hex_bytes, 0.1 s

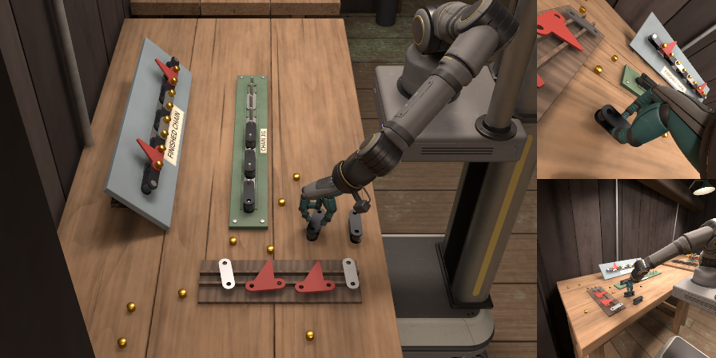R 98 957 935, 0 100 0, -95 0 32, 9, tips 13 23 104, 13 54 105, 5 37 55. Base. Camera 984, 0 67 74, 100 0 0

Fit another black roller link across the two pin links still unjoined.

7FD80B7727FE7FF7F2FFF800800800800800800800800800800800800
